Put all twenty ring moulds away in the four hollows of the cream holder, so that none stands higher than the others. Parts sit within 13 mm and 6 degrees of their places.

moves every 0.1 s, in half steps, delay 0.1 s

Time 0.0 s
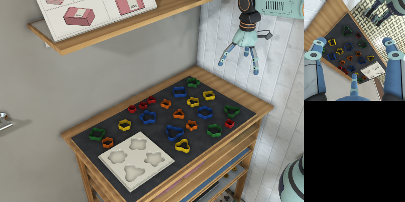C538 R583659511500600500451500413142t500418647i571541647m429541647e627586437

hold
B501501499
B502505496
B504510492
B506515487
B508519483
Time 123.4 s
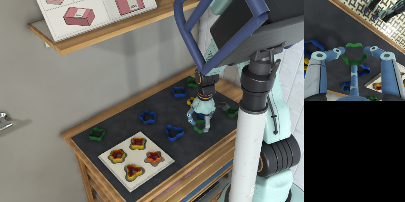C538 R542720486500600501424501434055t500465646i530517647m469518647e558586441

R400500466
R403500465
R403502465
R400502466
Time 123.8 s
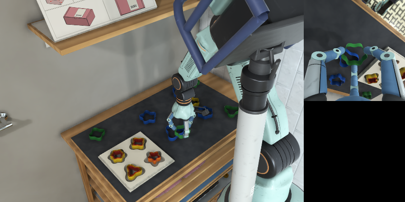C538 R521720479501600500424500435055t500465646i530517647m469518647e549587438

R400500466
R401500467
R404502467
R403500465500502503500
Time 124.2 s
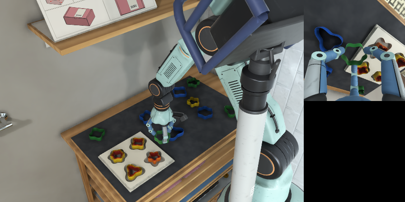C538 R499720472501600500424500435055t500465646i530517647m469518647e539591435

R403500465
R401502467
R401506467500500500500
R404508467
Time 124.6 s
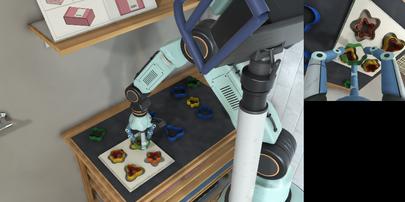C538 R478720465500600500423500436055t500465646i530517647m469518647e528596433

R413510469
R429510475
R445510481
R468506488
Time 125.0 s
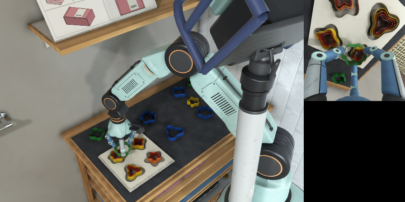C538 R459722458501600500423501436055t500465646i530517647m469518647e518603430

R486504495
R496502499
hold
hold
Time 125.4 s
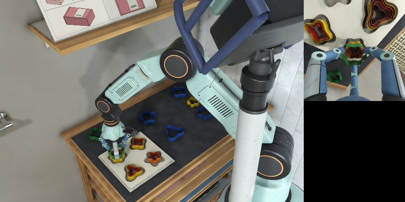C538 R454723457500600500423500436055t500465646i530517647m469518647e515606430

R500500500
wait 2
R500500500500502500500
R501502498
R503504500
R503506500502500501500
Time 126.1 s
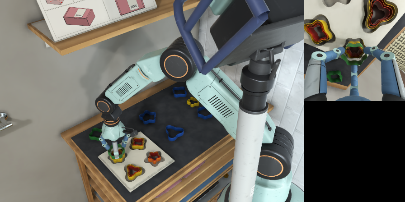C538 R455724456500600500423500437055t500465646i530517647m469518647e515606430

R500512500
R500518500i496496499m505498499
R500520500
R500518500
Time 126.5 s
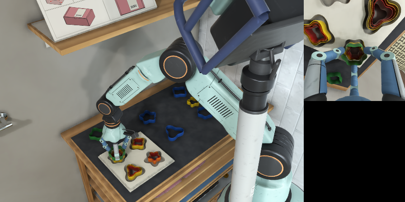C538 R455726457500600501423500437055t500465646i530517647m469518647e514607430

R501514498
R501510498
R500506500
hold
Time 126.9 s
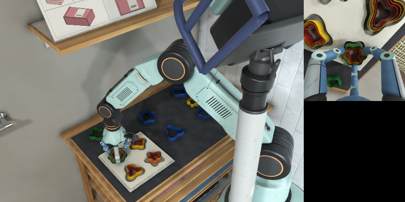C538 R455729456500600501423500437055t500465646i531517647m469518647e513608430

hold
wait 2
R500502500t500502499i497499499m502499499
Rt500501500i499500500m501500500
Rt500498500i502501500m498501500
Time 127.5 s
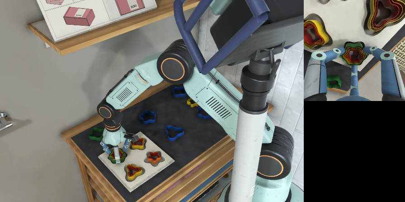C538 R455730456500600501423500437055t500464646i531517647m469518646e513609430

Rt500496500i504502500m496502500
Rm497502500
Ri503502500m498501500
hold
R500496500
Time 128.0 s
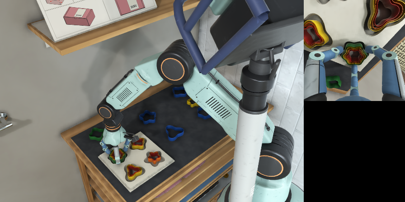C538 R455730457500600501423500437063t500460646i535519647m466520647e513609431

R500492500
R500486500
R500480500
R497476503
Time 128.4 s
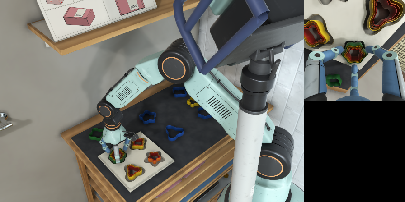C538 R455728457500600501423500437064t500460646i535520647m466520647e513608430

R493476508t500495500i504503500m495503500
R484478521
R474482536500498500500t500495500m496502500
R461488554498496499500
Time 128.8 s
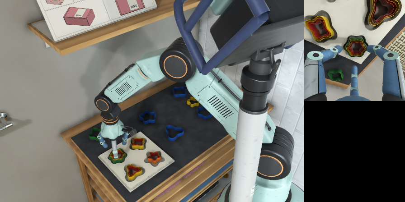C538 R452722460500600501423500436071t500456646i538522647m462522647e515607430

R452496567498496499500
R447502573500496500500
R444504576502494501500
R446508575500494500500
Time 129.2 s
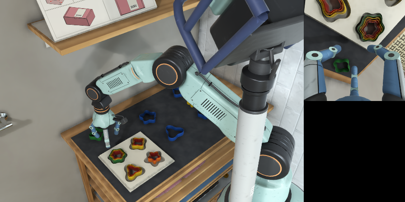C538 R442721474501600500425500434074t500455646i539522647m461522647e510617437

R447510570499496502500
R454510558500496503500
R466508545
R482506527
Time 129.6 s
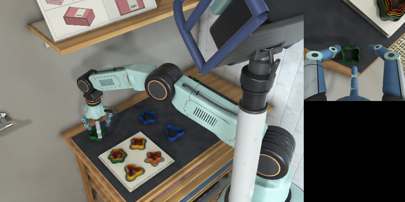C538 R432723488500600499427500431074t500455646i539522647m461522647e503636444

R491506513
hold
hold
hold
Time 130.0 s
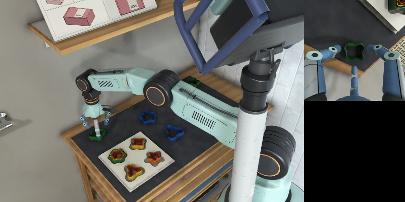C538 R430724490500600499427500431074t500455646i539522647m461522647e502643446

hold
hold
R497500500501498498500
R497502500
R498506499500498500500
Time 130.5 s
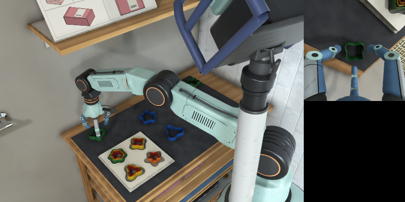C538 R430724490500600500428500431074t500455646i539522647m461522647e502643446

R500510500500498500500
R500514500
R500520500
R500520500
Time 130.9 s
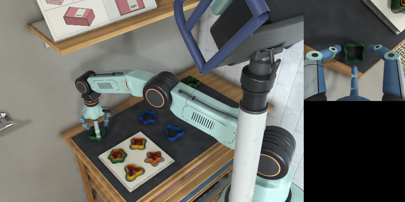C538 R430727490501600500429500430074t500455646i539522647m461522647e501645446

R500518500t500505500i495497500m504497500
R500516500
R500512500m504498500
R500508500t500505500i495497500m505498500
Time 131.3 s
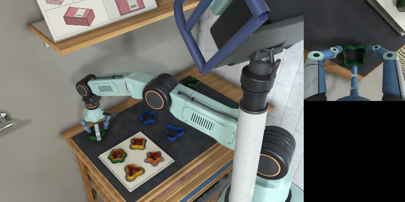C538 R430731490501600500429500430066t500459646i535520647m464520647e501647446

Ri495497500m505498500
Rt500501500i498499500m501499500
Rt500502500i495497499m504497499
Rt500503499i494497498m505497498
hold
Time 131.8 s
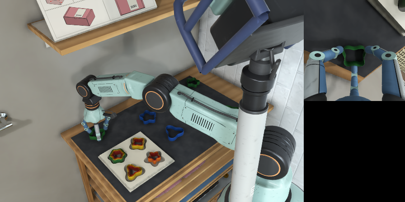C538 R430731490501600500429500430062t500460647i533519647m466519647e501647446

Rt500504499m505498499
Ri496497499
hold
R500496500
R500490500
R500482500
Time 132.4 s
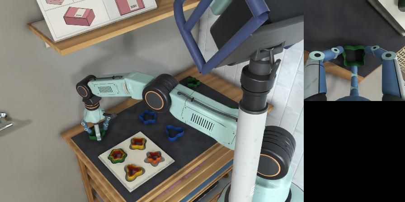C538 R430731490501600500429500430061t500461646i533519647m467519646e501647446

R500476500
R503470500
R507468498
R519470493500498500500
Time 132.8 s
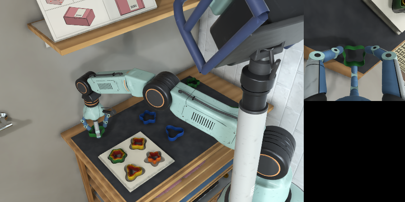C538 R430726490500600500429500430061t500461646i533518647m467519646e502644446

R535472488500496500500
R555478482500494500500
R572486475500494500500
R584492470500492500500
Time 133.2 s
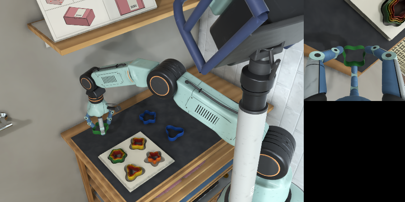C538 R437720488500600500431500428061t500461646i533518647m467519646e506629444

R589498468498492499500
R590502470498492499500
R590504470498492499500
R587508470498490499500
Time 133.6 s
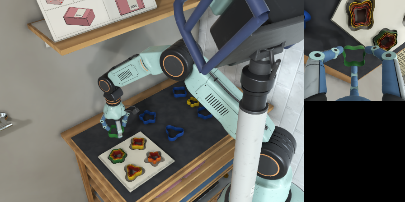C538 R456720481499600500435500424061t500461646i533518647m467519646e517611441

R580510472498492499500
R565510477500494500500
R550510482
R530510489500496497500
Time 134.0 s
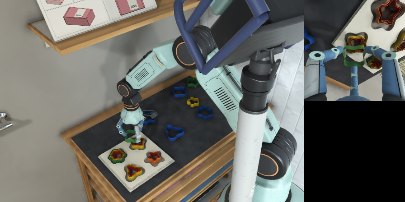C538 R473722475499600500439499420061t500461646i533518647m467519646e525601438

R512506495
R503504500
Ri495498499m504497499
R500500500
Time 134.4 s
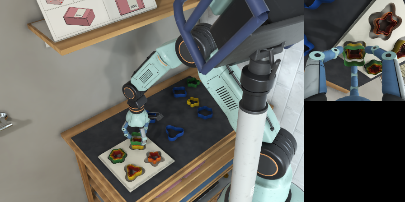C538 R477723474500600500441500419061t500461646i533518647m467519646e527600438

hold
hold
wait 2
R498502499
R498504499
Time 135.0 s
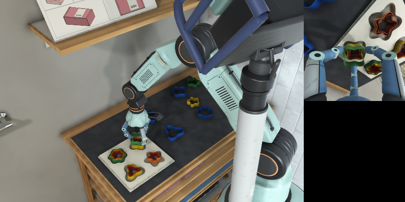C538 R477723474500600500441500419061t500461646i533519647m466519646e526600438

R498508499501498498500
R498512499
R500516500500500500500
R500518500
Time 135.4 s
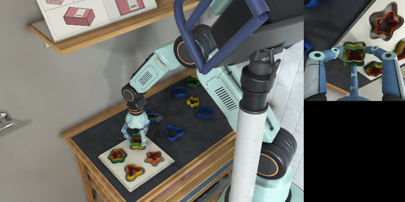C538 R477725473501600501441501419061t500461646i533519647m466519646e525601438

R501518498500502500500
R501514498i496496499
R500510500
R500506500
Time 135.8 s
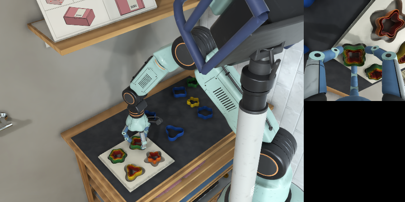C538 R477729473501600501441501420061t500461646i533519647m466519646e524603439

hold
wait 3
R500502500t500502500i498499500m502499500
Rt500501500i499500500m501500500
R500502500t500498500i502501500m498501500
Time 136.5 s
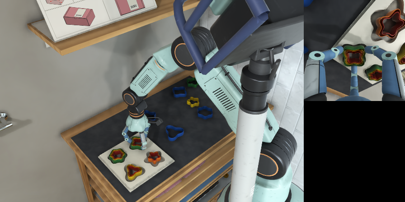C538 R477729473501600501441501420061t500460646i533518647m466519646e524603439

Rt500497500i503502500m497502500
Rt500497500
Rt500499500i503502500m498501500
hold
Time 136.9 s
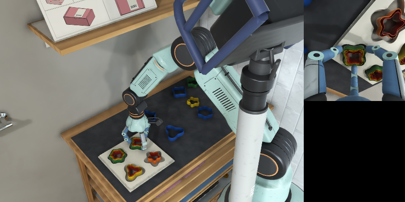C538 R477730473501600501441501420067t500457646i536520647m464520646e524603439

R500496500m499501500
R500492500
R500486500t500499500
R500482500
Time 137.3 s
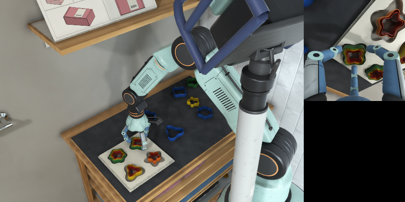C538 R477729473501600501441501420069t500457646i537521647m463521646e524603439

R502478504
R506476508500502500500t500504500i497498500m503498500
R517478520500510500500t500504500i495498499m504498500
R531482535500516500500i497499500m503499500
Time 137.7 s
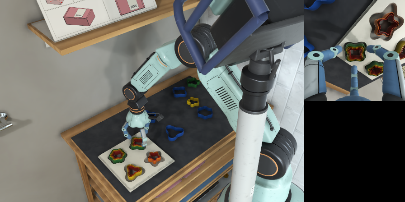C538 R478724475501600501440501420067t500458646i536521647m464521646e526600438

R545488552500522500500t500503499i496498499m504498499
R555494564500530500500t500501500i500500501m501500500
R563498571500534500500
R566500573500534500500m499500501
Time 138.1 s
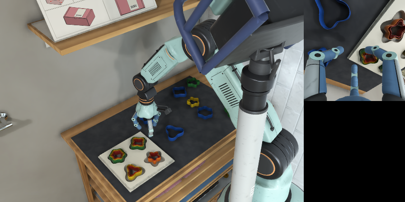C538 R488721486500600500425500433061t500461646i533519647m467519646e532599442

R566500576500534500500
R566500576500534500500i500500499
R566500576501534498500
R565500575501534498500
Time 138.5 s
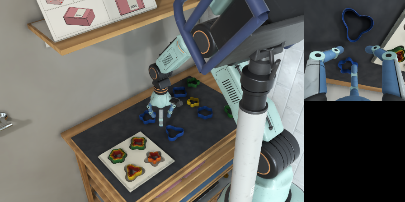C538 R503721503500600500411500455062t500461646i534520647m466519647e539600450

R566500576500536500500
R566500576500534500500
R566500576501534498500
R566502576501534498500
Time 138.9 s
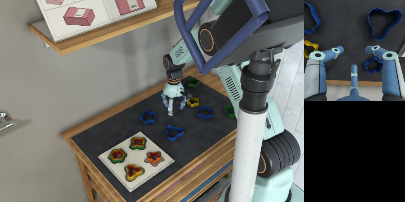C538 R517721519500600499402500479062t500461646i534520646m466519647e545604458

R566502576500534500500
R566504573500534500500
R564508572501534498500
R560510568501530498500
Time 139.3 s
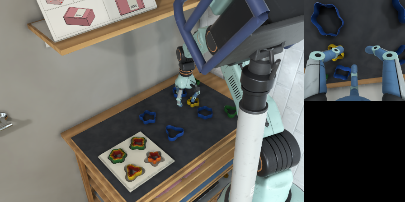C538 R532722535500600499400500505062t500461646i534520646m466519647e552610467

R549510556500526500500
R537510543500520500500
R523508525501512498500
R509504511
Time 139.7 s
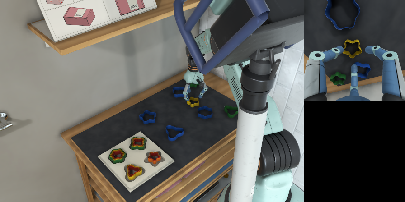C538 R542724546500600499403500523062t500461646i534520646m466519647e557617474

R503500503
hold
hold
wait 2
R500502500502500501500
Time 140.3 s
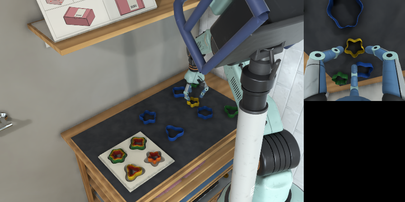C538 R543724547500600499403501523062t500461646i534520646m466519647e558618475

hold
R501506498
R501510498
R500516500
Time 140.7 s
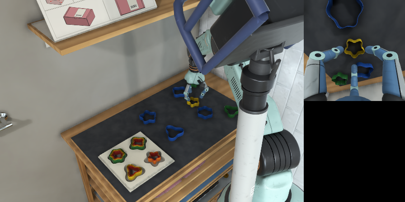C538 R543725547500600500403500523062t500461646i534520646m466519647e558618475

R500518500
R500520500
R500520500t500505500i496498500m505497499
R500518500
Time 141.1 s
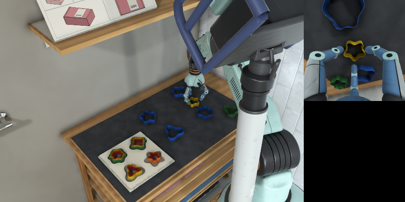C538 R543729547500600500403500523062t500461646i534520646m466519647e558620476

R500512500t500505500m505498500
R498508499t500505500i496498500m504498500
Rt500504500i496498500m504498500
Rt500504500i497498500m504498500
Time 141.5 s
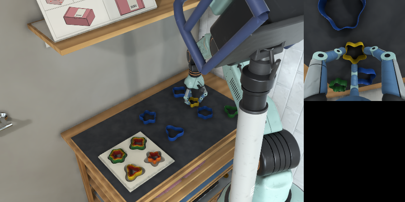C538 R543732547500600500403500523050t500468646i529517646m472516646e558621476

Rt500501500i499499500m502499500
Rt500503499i496497499m505497499
hold
hold
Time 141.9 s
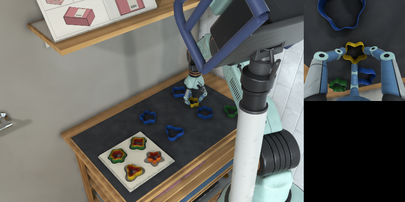C538 R543732547500600500403500523048t500469647i529517647m473516647e558621476

R502496501t500503499
R502490501i495498499
R500482500
R498474499
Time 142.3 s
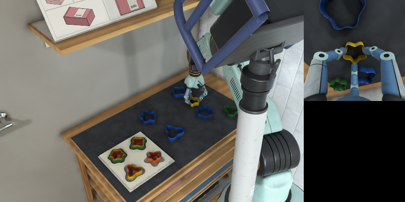C538 R543730547500600500403500523048t500469646i529517647m473516647e558621476

R500470497
R497468492
R489470480500498500500
R478472462500494500500
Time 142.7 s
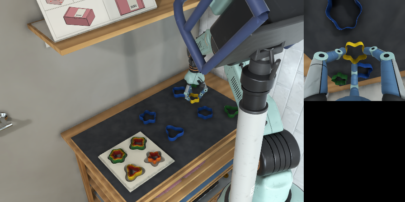C538 R542724545500600500403500523048t500469646i529517647m473516647e558617474

R468480440500492500500
R456486422500490500500
R451492410500490500500
R450498406498488499500
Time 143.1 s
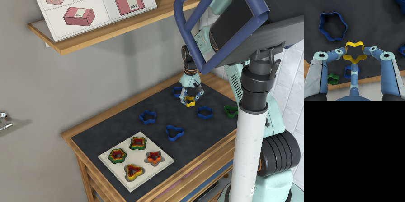C538 R534720532500600501401500517048t500469646i529517647m473516647e555608466

R448500404498488499500
R447500403499488502500
R448498404499488502500
R448498404497488500500
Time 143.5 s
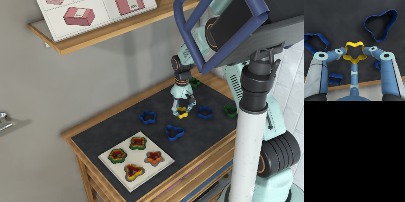C538 R523720511500600501400500508048t500469646i529517647m473516647e550599455

R447500406498488499500
R448500404500488500500
R450500406499488502500
R448500404499488502500
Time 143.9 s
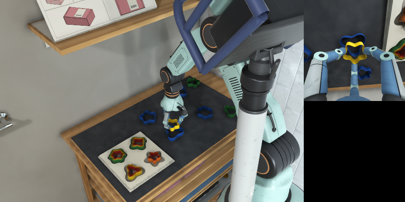C538 R511720490500600501400500499048t500469646i529517647m473516647e545593444

R448502404497488500500
R448504404497488500500
R450508408499488502500
R453510414500488500500
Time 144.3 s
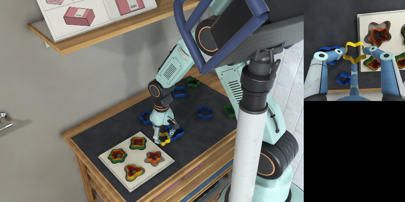C538 R500721469500600500401500490048t500469646i529517647m473516647e540590435

R461510429500490500500
R472510447499494502500
R484510467
R492506485497498500500
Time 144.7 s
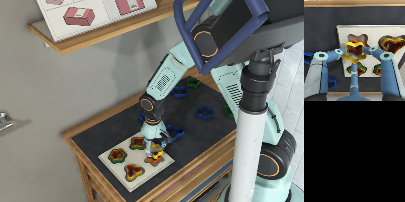C538 R492723455500600501401500484048t500469646i529517647m473516647e535590429

R495502496
hold
R500500500
hold
hold
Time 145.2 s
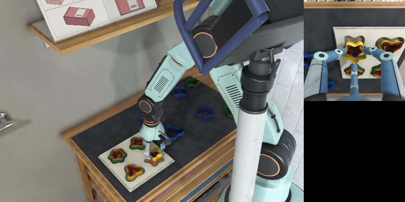C538 R492724454500600500401500483048t500469646i529517647m473516647e534590429

hold
R502502501
R503502503
R502504504502502501500
R500508503
R500514500500500500500
